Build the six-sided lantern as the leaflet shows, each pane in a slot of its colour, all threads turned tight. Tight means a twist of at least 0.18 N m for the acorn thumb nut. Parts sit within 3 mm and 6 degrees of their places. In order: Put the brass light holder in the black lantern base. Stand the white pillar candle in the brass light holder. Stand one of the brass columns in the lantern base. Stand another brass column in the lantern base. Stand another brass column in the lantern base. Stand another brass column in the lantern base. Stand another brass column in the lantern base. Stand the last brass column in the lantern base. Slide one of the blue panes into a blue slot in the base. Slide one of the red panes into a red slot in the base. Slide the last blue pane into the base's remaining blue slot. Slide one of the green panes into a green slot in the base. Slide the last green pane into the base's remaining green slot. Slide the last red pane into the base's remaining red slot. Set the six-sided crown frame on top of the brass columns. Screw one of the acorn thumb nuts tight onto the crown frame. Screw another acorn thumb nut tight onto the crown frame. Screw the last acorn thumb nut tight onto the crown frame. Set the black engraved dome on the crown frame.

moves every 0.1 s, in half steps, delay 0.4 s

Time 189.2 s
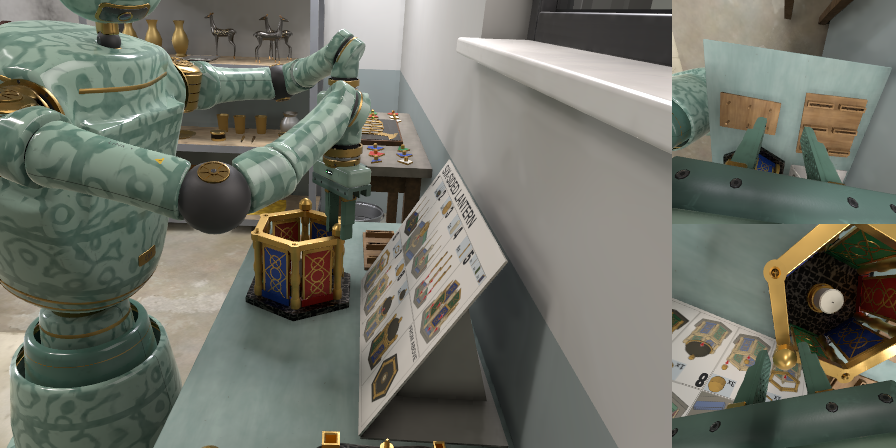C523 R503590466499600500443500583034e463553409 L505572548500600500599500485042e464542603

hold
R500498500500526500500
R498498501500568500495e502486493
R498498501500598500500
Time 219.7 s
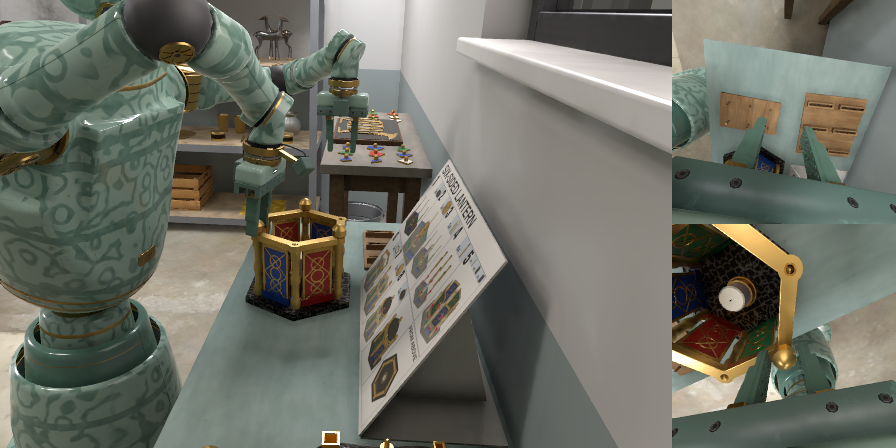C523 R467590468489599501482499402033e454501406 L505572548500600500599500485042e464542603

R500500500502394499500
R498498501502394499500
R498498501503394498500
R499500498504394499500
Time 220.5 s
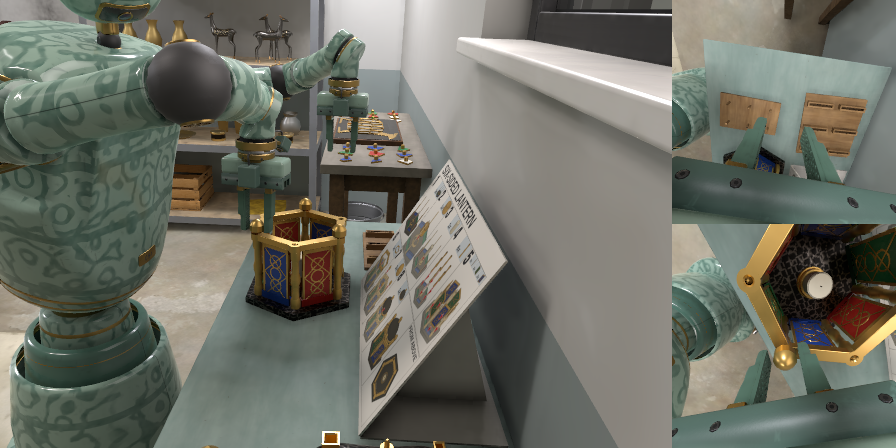C523 R467590468499600494599500487033e460518401 L505572548500600500599500485042e464542603

R500500500501394502500e500554490
R500500497501392502500
R499500498501394502500
R498500501500394503500
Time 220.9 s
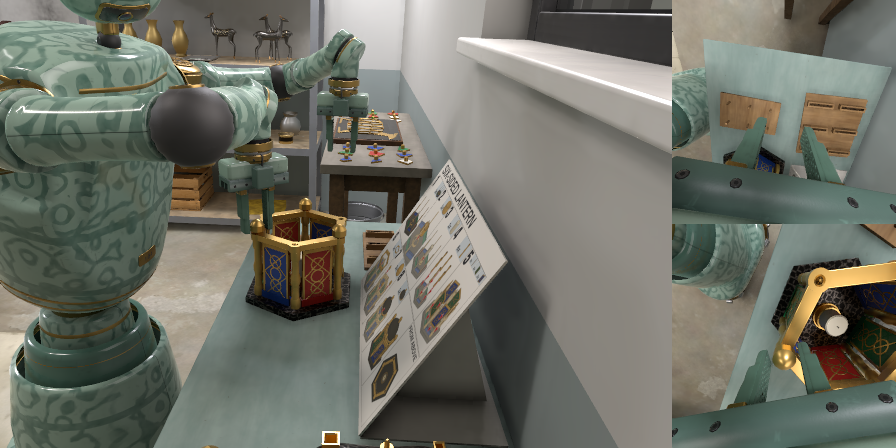C523 R466590468502600497577501564033e461529398 L505572548500600500599500485042e464542603

R498500501500392503500e499548506
R500498500498394501500
R499498498498400501500
R498498501498438501500
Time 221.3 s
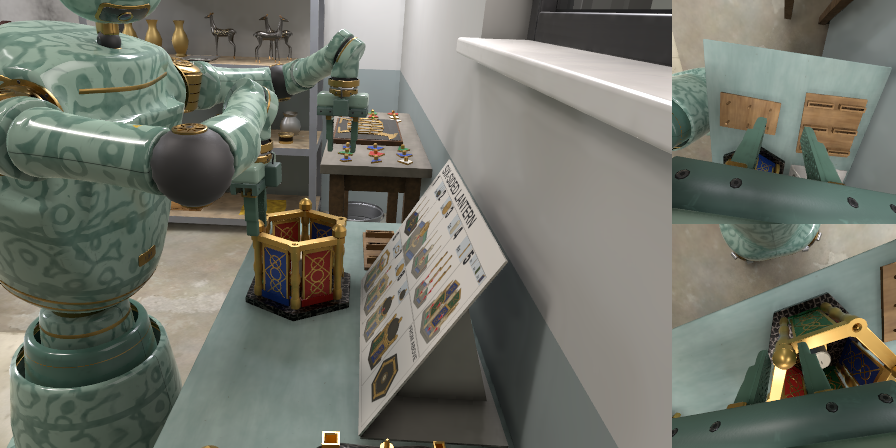C523 R467590468501600500507500600033e460540396 L505572547500600500599500485042e464542603

R498500501500478500500
hold
R499500498
hold
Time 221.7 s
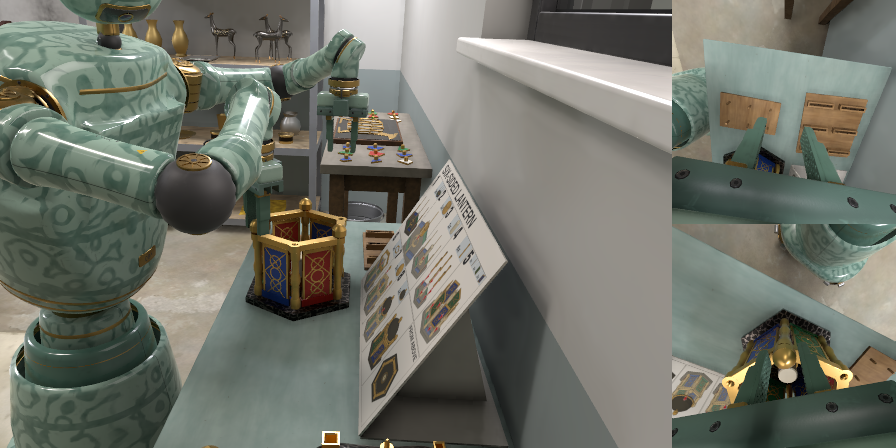C523 R467590468499600500434500575033e460549397 L505572547500600500599500485042e464542603

hold
R498500501500500500488
hold
hold
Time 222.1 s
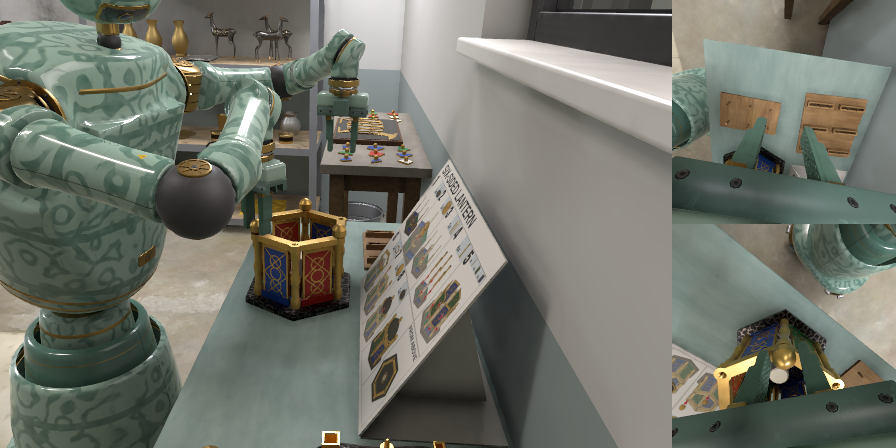C523 R467590468499600500427500568033e460550398 L505572548500600500599500485042e464542603

hold
R499498498500526500500e499496498
R497498500500574500495
R497498500500604500500
R497498500500614500500e502454493
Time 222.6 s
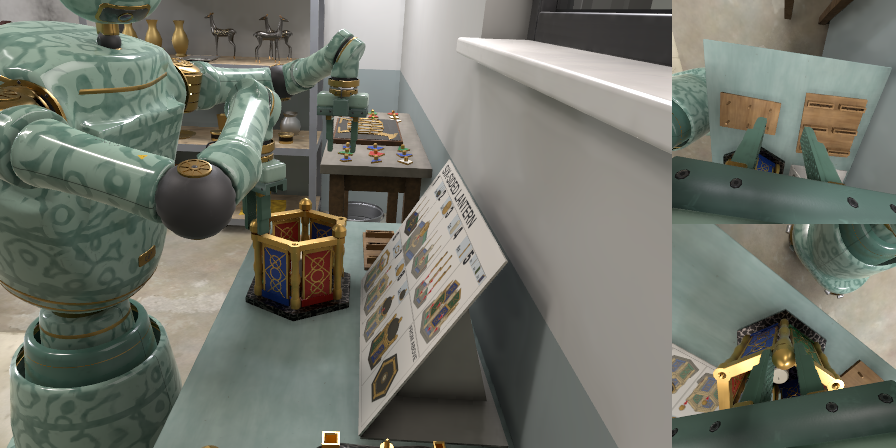C523 R467590468499600500427500568025e460550398 L505572548500600500599500485042e464542603

R497498500500616500500
R497498500500616500500
R497498500500616500500
R497498500500616500500
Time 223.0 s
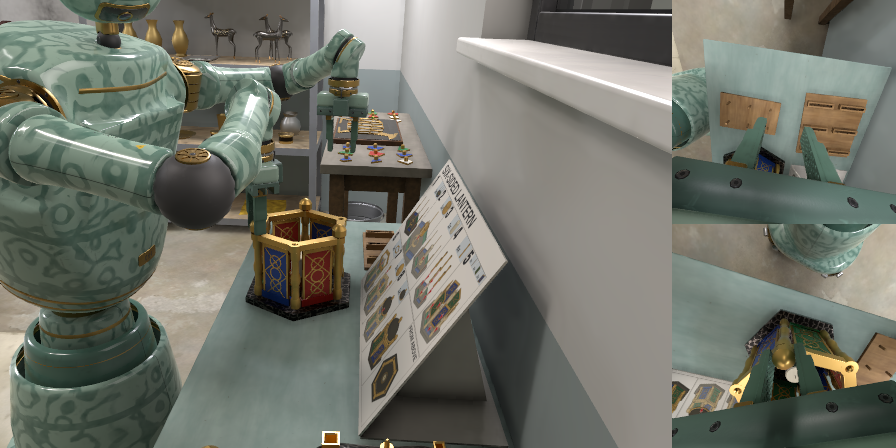C523 R467590468500600500465500594025e460545397 L505572547500600500599500485042e464542603

R497498500500616500500e498456504
R497498500500616500500
R497498500501616502500
R497498500501616502500
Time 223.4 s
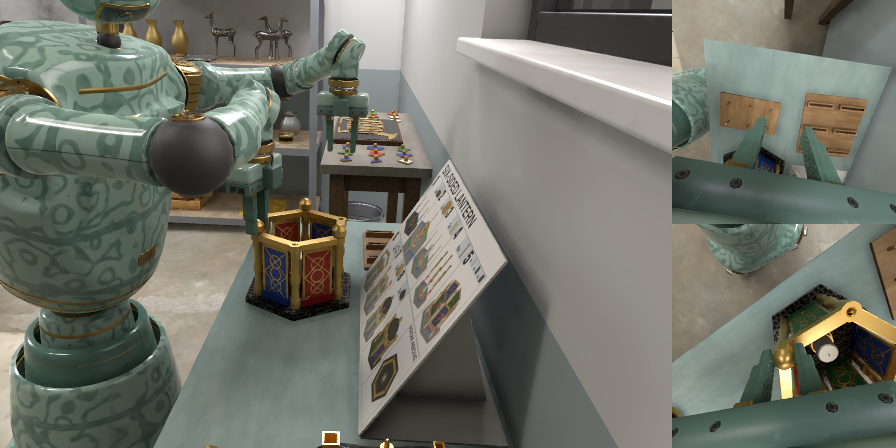C523 R467590468500600500550500587025e460534396 L505572548500600500599500485042e464542603

R497498500498616501500
R496498501498616501500
R496498501500614500500
R496498501500614500500
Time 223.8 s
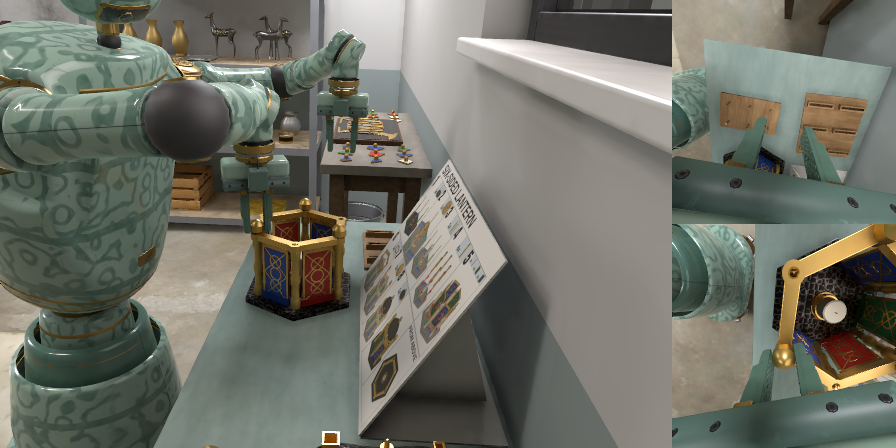C523 R467590468500600500598500518025e459524396 L505572548500600500599500485042e464542603

R496500501500616500500e490456520
R496500501498616501500
R496500501498616501500
R496500501500614500500
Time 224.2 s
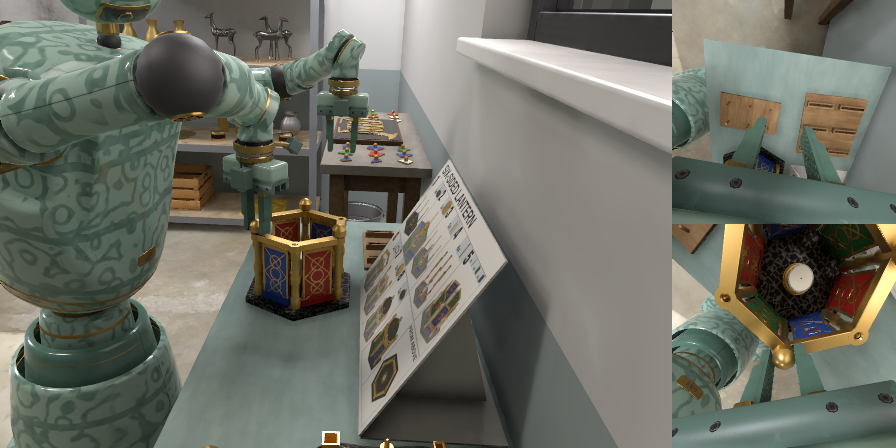C523 R467590468500600500577500436025e458513399 L505572548500600500599500485042e464542603

R496500501500614500500
R496500501500616500500
R496500501500590500500
R496500501498542501500
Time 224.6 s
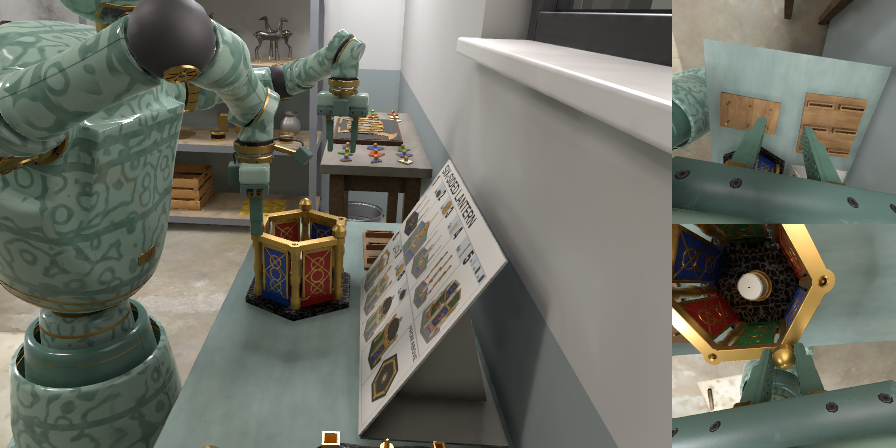C523 R467590468499600500500500400025e455503404 L505572547500600500599500485042e464542603

hold
hold
R496500501500500500510
R496500501500500500509
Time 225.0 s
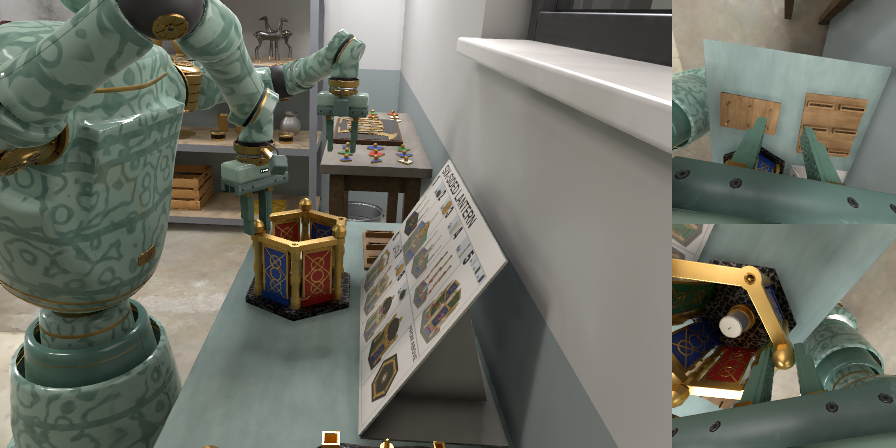C523 R467590468500600500428500430025e451494410 L505572548500600500599500485042e464542603

R498498501500490500500
R498498501500452500500
R500498500500414500500
R499500498500396500500
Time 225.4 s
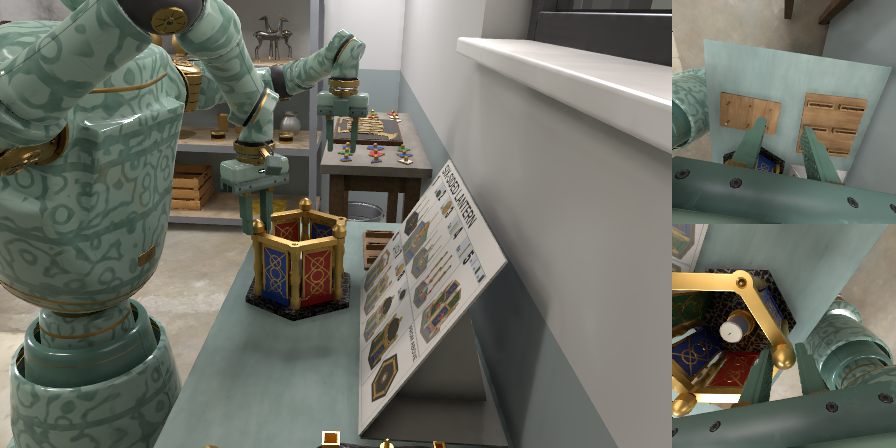C523 R467590468499600500425500434035e451493411 L505572548500600500599500485042e464542603

R500500500500394500500
R500500500500394500500
R500498500500392500500
R500498500500392500500
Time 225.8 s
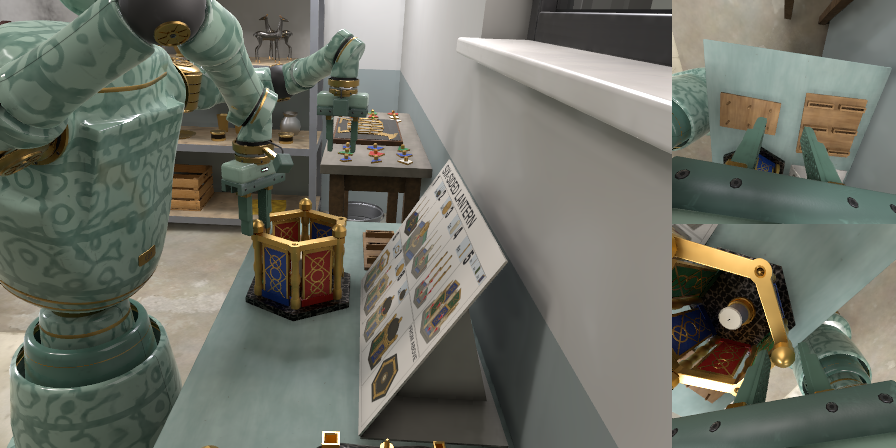C523 R466590468499600500452500412034e452497408 L505572548500600500599500485042e464542603

R498500501500392500500
R497500500500394500500
R499500498500394500500
R500500500500394500500
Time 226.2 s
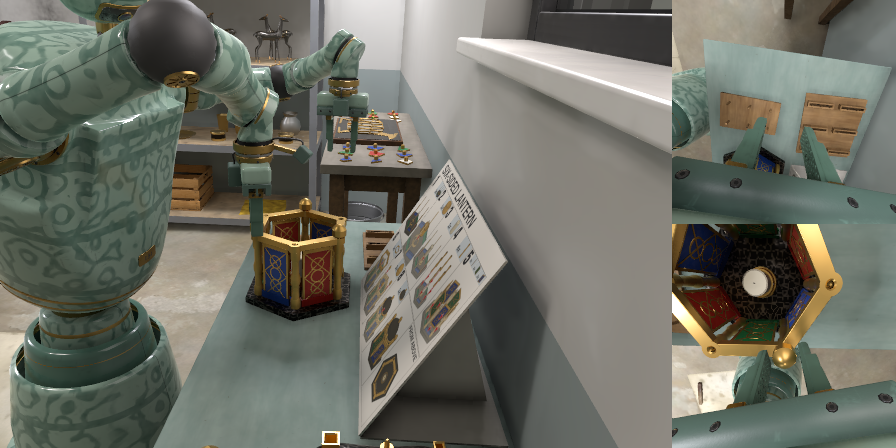C523 R467590468499600500530500405034e456507402 L505572548500600500599500485042e464542603

R500500500500394500500e509548491
R500500500499394498500
R497500500500392500500
R497498500500392500500
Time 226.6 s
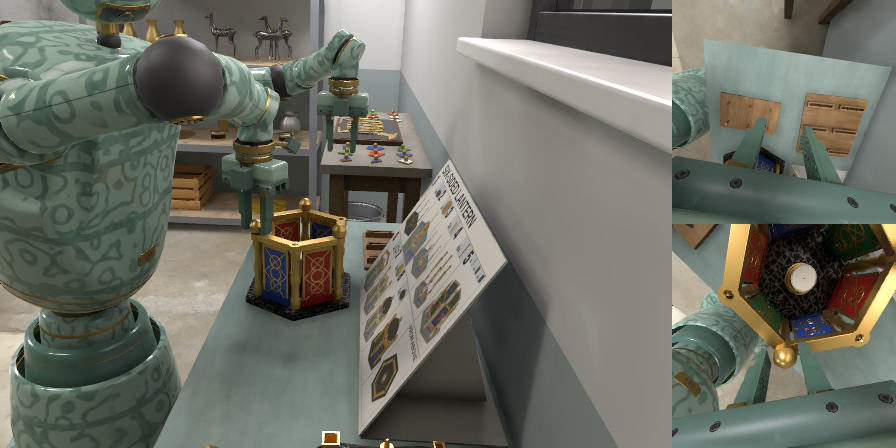C523 R466590468499600500590501457034e458517398 L505572548500600500599500485042e464542603

R500500500500394500500
R500500500500394500500e503548498
R498500501500394500500
R497500500500392500500
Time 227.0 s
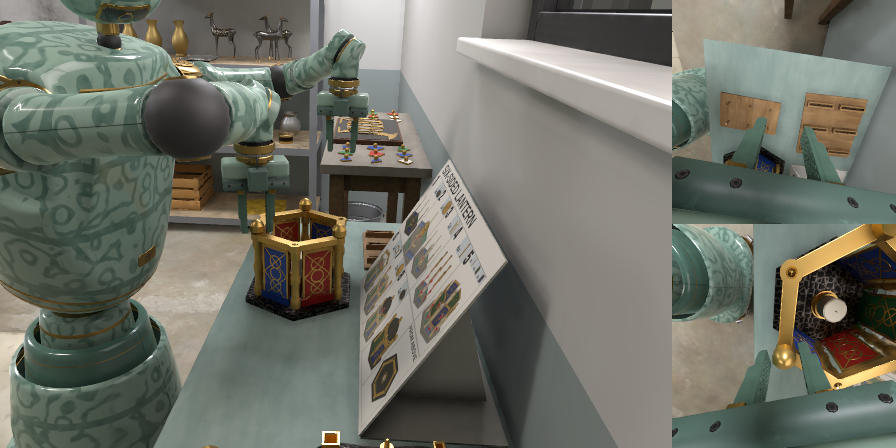C523 R466590468499600500593501536034e460527396 L505572548500600500599500485042e464542603

R497500500500392500500
R500500500502392499500e498548504
R500498500502394499500
R497500500500392500500
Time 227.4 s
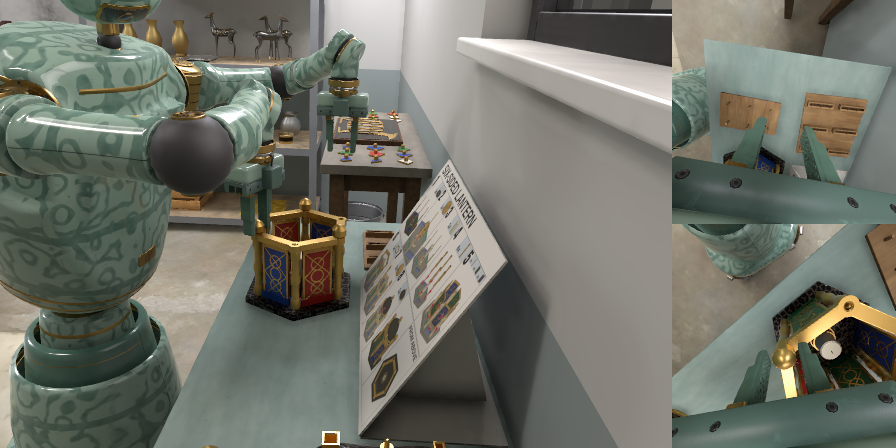C523 R467590468499600500538501592034e460536396 L505572548500600500599500485042e464542603

R498500501500400500500e497542510
R500500500500438500500
R499500498499480498500
hold
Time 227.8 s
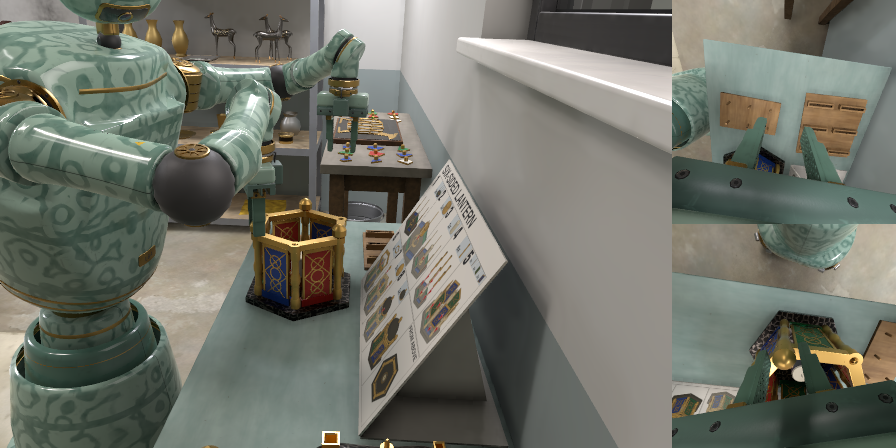C523 R467590468499600500459500591034e460546396 L505572548500600500599500485042e464542603

hold
R500498500500500500487
hold
hold
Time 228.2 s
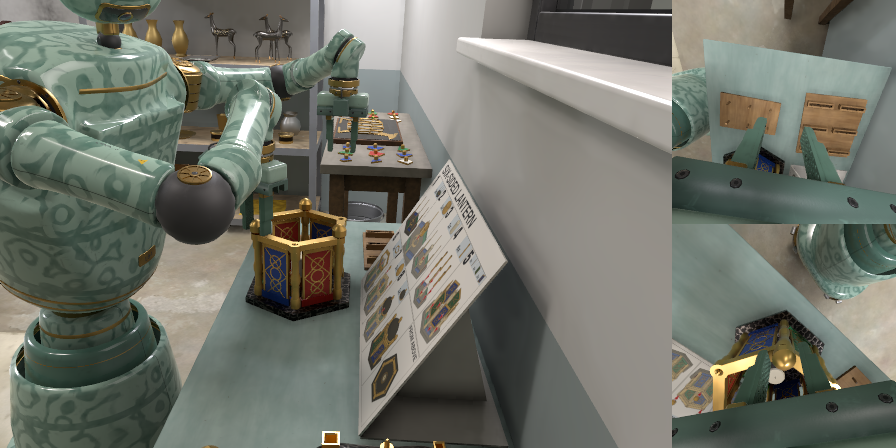C523 R466590468499600500421500562034e460551398 L505572548500600500599500485042e464542603

hold
R498498501500508500494
R498498501500550500500
R501498502500592500500e502466493
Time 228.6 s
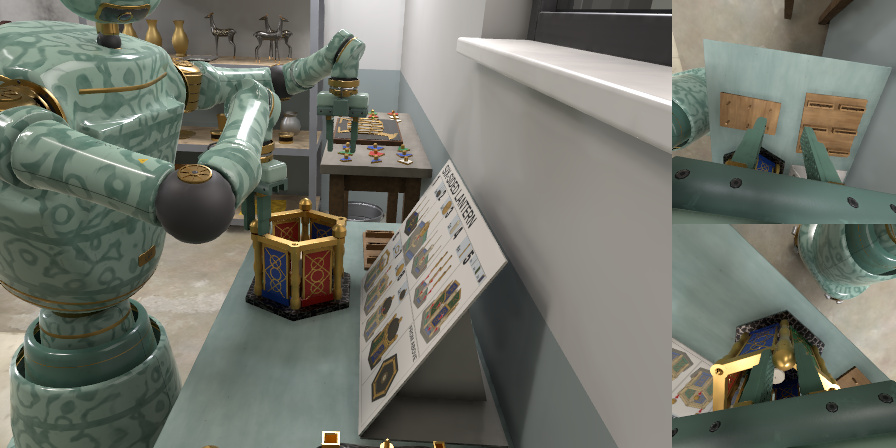C523 R466590468499600499421500561025e460551398 L505572548500600500599500485042e464542603

R501498502500610500500
R501498502500616500500
R500498500500616500500
R500498500500616500500e500456497
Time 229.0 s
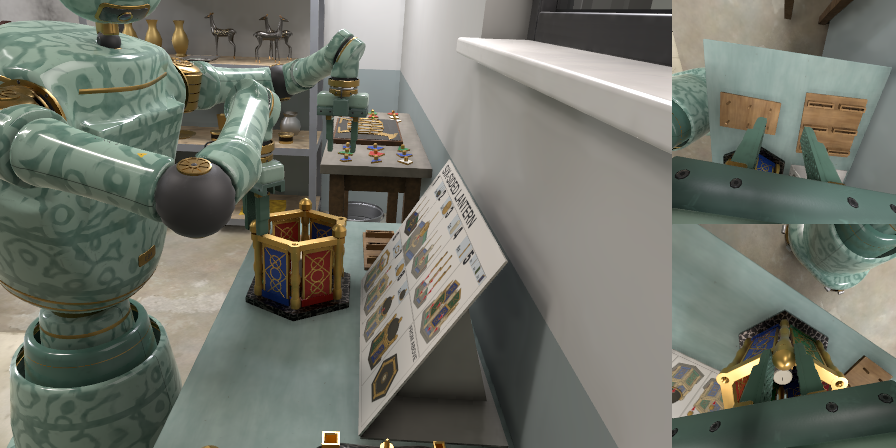C523 R466590468499600499439500579025e460549397 L505572547500600500599500485042e464542603

R500498500500614500500
R500498500499616498500
R500498500499616498500
R500498500500616500500
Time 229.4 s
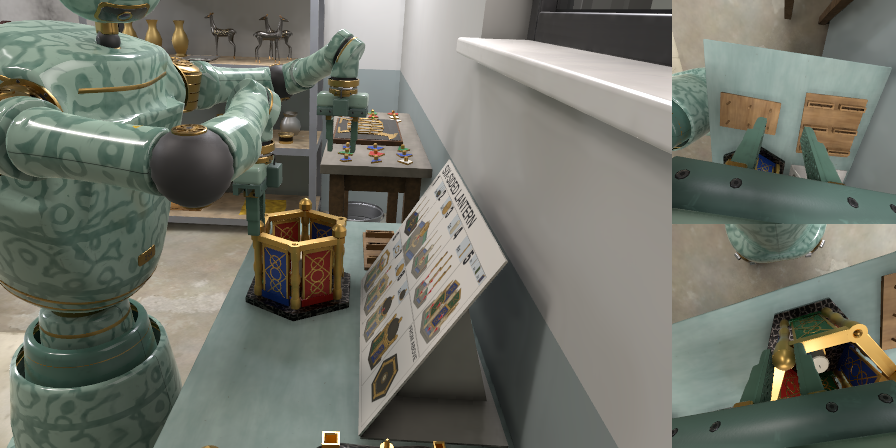C523 R466590468499600500521500598025e460539396 L505572548500600500599500485042e464542603

R500498500500614500500e496458505
R497498500498614501500
R497498500498614501500
R497498500500616500500
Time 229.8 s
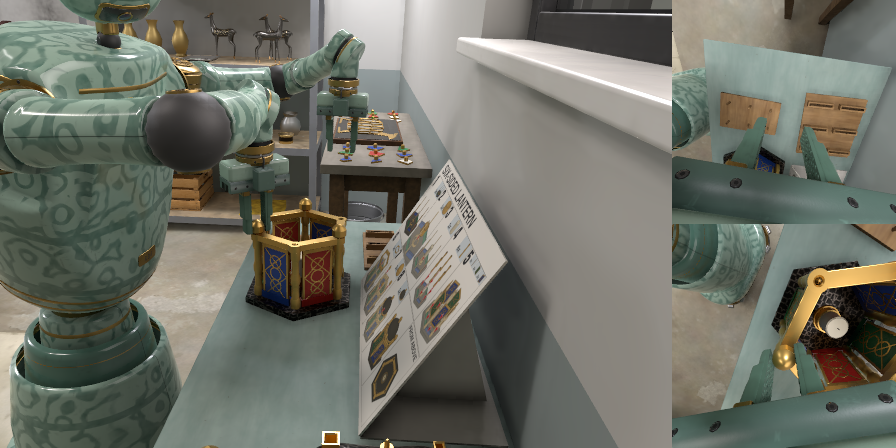C523 R467590468499600500589500546025e460529396 L505572548500600500599500485042e464542603

R497498500500616500500
R497500500500616500500
R496500501498614501500
R496498501498614501500
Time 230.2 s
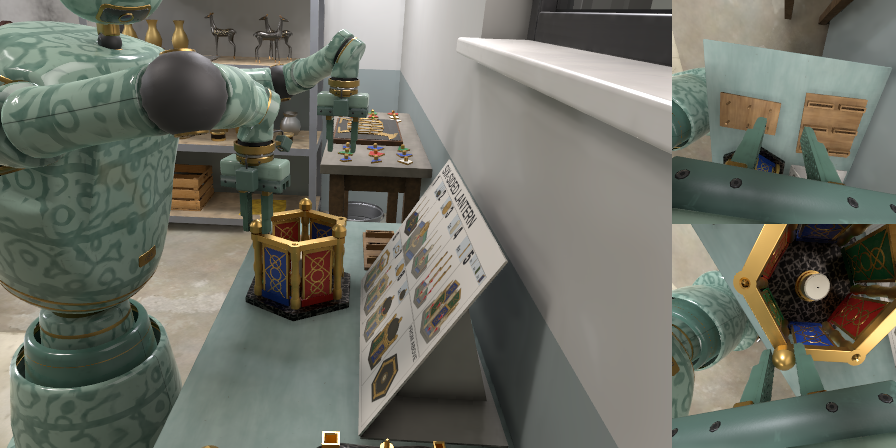C523 R467590468499600500593501462025e459519398 L505572548500600500599500485042e464542603

R496500501500616500500
R494500502500616500500
R494500502498616501500
R494500502498606501500e484460529
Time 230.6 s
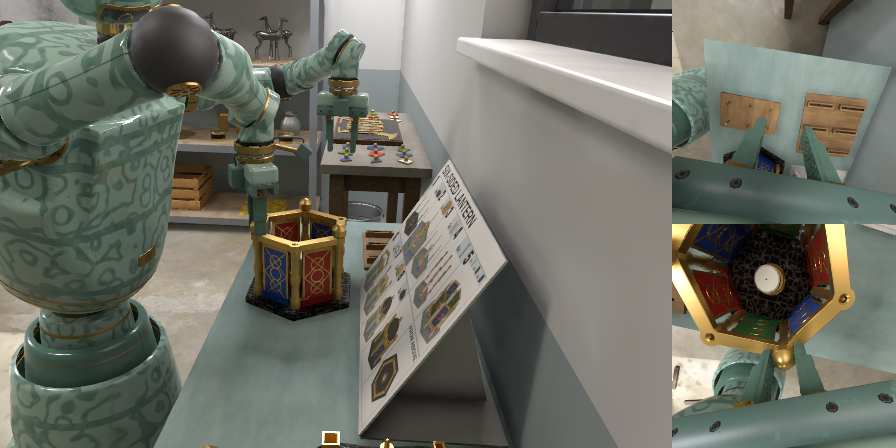C523 R467590468499600500531500405025e456508402 L505572547500600500599500485042e464542603

R494500502500568500500
hold
hold
hold
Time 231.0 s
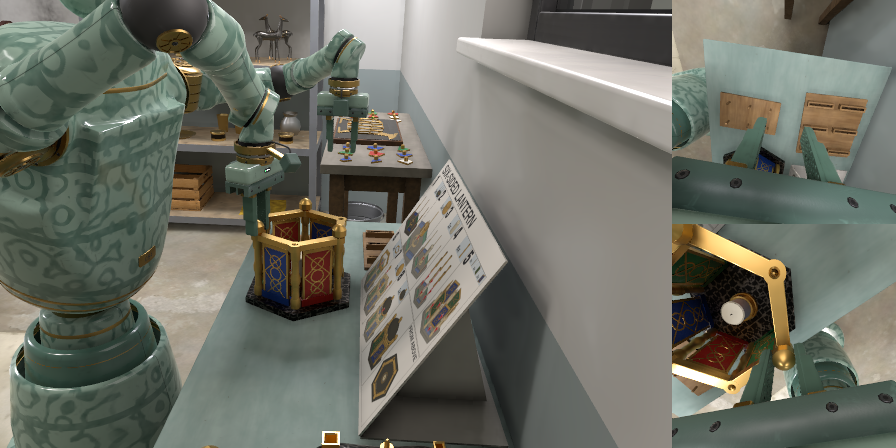C523 R467590468499600500447499415025e453497408 L505572547500600500599500485042e464542603

R495498504501498502510
R495498504501498502509
R496500501
hold
